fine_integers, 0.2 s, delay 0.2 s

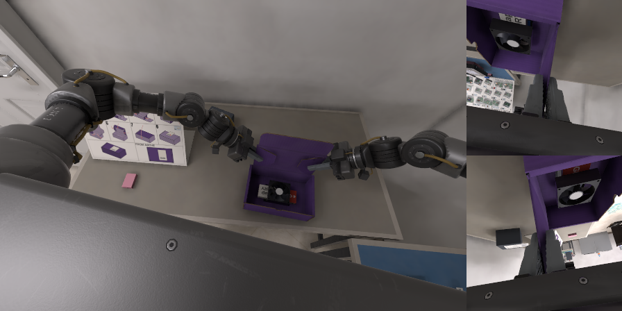R 477 -174 957, -2 74 -67, -100 -5 -2, 7. L 470 7 956, 4 -74 -67, 100 3 3, 6. Base. Camera 116 16 1551, 49 12 -86, 24 -97 0
47702,-17396,95710,-17771,16733,7651,729,46954,706,95638,16972,17311,-7287,619,0,0,0

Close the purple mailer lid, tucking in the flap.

43877,-17373,94585,-17533,13709,3460,578,43183,403,94668,17857,13968,-3245,600,-8,0,-3
